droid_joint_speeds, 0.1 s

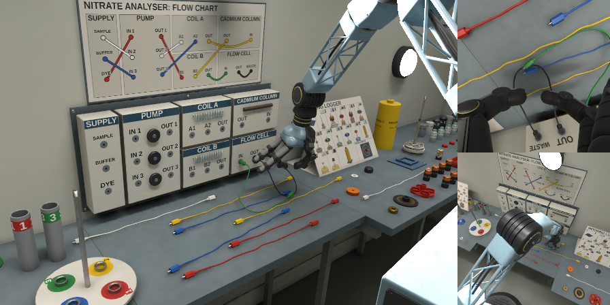R joints 30 46 6 95 -3 30 -83, 747 -317 115, 17 -3 -99, 51 86 6, 22, tips 0 -23 158, 30 122 160, 0 21 160, -30 124 157. Torso joints 522. Base. Camera 13 701 652, 67 -65 -37, -68 -73 3

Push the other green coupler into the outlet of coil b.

[0.07, 0.17, -0.01, 0.05, 0.01, -0.21, 0.04, 0.86, 0.000, 0.000, 0.000, 0.000, 0.000, 0.000, 0.000, 0.000, 0.000, 0.000, 0.000, 0.000, 0.001, 0.000, 0.000, 0.00]
